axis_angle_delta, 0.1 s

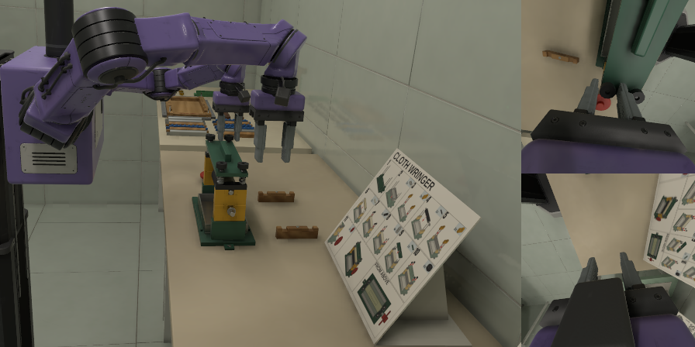R 478 -297 302, 0 0 -100, 100 4 0, 43. L 465 184 206, 0 0 -100, -100 -6 0, 35. Base. Camera 236 -1285 605, 21 92 -32, 98 -19 8

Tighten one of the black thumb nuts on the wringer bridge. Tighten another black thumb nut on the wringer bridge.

right position: -0.2 3.7 -1.0; rotation: 0.00 0.00 1.00 27.5; gripper: 4.3
left position: 0.1 0.1 0.1; rotation: 0.00 0.00 1.00 30.5; gripper: 3.5
base: 0.0 0.0 0.0
